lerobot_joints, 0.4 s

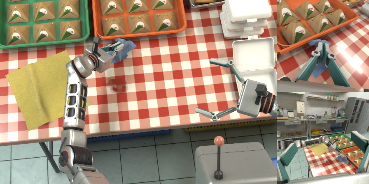R joints 85 35 -37 133 -131 63 -4, 515 4 1207, 43 90 -7, 87 -39 29, 144. L joints 73 25 -35 53 -116 62 -62, 896 239 821, 61 -59 -53, -70 -72 0, 2. Torso joints 173. Camera -47 256 2469, 40 -4 -91, -11 -99 0
{"right_j1.pos": 84.6, "right_j2.pos": 35.2, "right_j3.pos": -37.2, "right_j4.pos": 133.4, "right_j5.pos": -131.3, "right_j6.pos": 62.6, "right_j7.pos": -3.7, "right_grip.pos": 100, "left_j1.pos": 73.1, "left_j2.pos": 25.3, "left_j3.pos": -35.5, "left_j4.pos": 52.9, "left_j5.pos": -116.0, "left_j6.pos": 62.1, "left_j7.pos": -61.7, "left_grip.pos": 2, "t1.pos": 173.4}

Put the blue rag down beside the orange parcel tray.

{"right_j1.pos": 84.5, "right_j2.pos": 35.2, "right_j3.pos": -37.2, "right_j4.pos": 133.4, "right_j5.pos": -131.2, "right_j6.pos": 62.5, "right_j7.pos": -3.8, "right_grip.pos": 100, "left_j1.pos": 71.9, "left_j2.pos": 23.1, "left_j3.pos": -34.9, "left_j4.pos": 48.4, "left_j5.pos": -114.3, "left_j6.pos": 58.9, "left_j7.pos": -65.1, "left_grip.pos": 15, "t1.pos": 173.5}
